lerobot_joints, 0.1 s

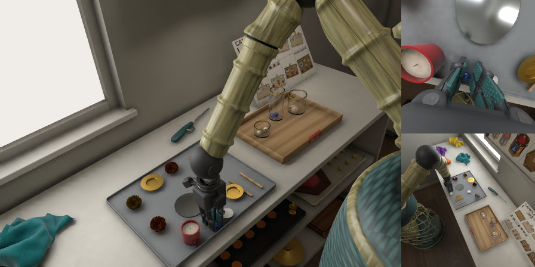R joints 132 3 35 122 -60 -32 78, 555 30 26, 0 0 -100, 3 -100 0, 18. Torso joints 605. Base. Camera 4 439 876, 64 -46 -61, -63 -77 -8
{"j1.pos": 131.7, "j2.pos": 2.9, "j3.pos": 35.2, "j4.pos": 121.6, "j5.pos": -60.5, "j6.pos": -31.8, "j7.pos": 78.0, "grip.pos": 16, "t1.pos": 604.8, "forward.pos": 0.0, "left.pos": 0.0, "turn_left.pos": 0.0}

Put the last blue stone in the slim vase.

{"j1.pos": 133.1, "j2.pos": 4.5, "j3.pos": 36.0, "j4.pos": 122.1, "j5.pos": -59.1, "j6.pos": -33.4, "j7.pos": 76.4, "grip.pos": 11, "t1.pos": 604.8, "forward.pos": 0.0, "left.pos": 0.0, "turn_left.pos": 0.0}
